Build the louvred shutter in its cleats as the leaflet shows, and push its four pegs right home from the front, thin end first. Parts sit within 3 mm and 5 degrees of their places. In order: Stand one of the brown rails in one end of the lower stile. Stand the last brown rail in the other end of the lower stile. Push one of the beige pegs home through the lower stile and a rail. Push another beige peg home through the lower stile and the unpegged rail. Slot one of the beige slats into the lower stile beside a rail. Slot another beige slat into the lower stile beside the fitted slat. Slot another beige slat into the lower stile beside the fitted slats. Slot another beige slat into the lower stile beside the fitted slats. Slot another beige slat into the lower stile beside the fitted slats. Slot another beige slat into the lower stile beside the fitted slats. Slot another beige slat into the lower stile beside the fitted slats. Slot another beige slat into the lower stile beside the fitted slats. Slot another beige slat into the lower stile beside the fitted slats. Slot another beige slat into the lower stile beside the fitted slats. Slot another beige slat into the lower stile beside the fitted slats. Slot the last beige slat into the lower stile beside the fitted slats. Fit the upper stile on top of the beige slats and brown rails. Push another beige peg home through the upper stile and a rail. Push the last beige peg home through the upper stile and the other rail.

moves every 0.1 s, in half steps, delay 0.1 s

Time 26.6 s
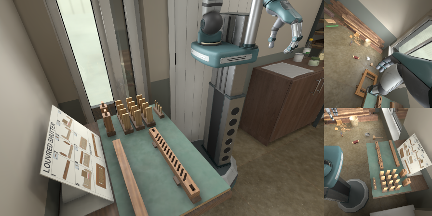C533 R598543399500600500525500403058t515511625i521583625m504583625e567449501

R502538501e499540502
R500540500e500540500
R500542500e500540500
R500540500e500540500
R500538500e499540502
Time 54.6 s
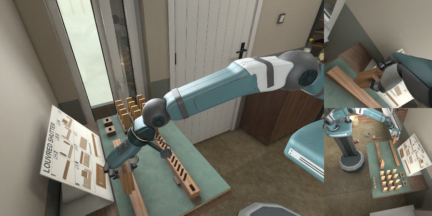C533 R464617337491597521409500459032t515522624i521569625m504570625e579546352

hold
hold
hold
hold
R509498502
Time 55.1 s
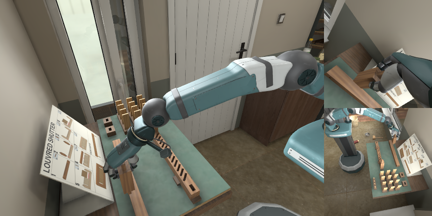C533 R464617337491597521409500459032t515522624i521569625m504570625e579546352

R519498501
R533498502
R549500504
R568498508
R584498510
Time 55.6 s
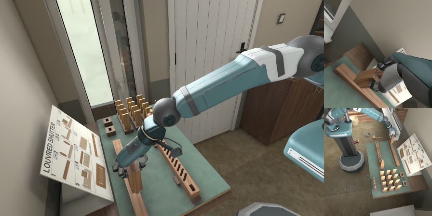C533 R472617337491597521409500459032t515522624i521569625m504570625e584537352

R597498509501498498500
R603500509
R604500510
R603500511500500497500
R599500511
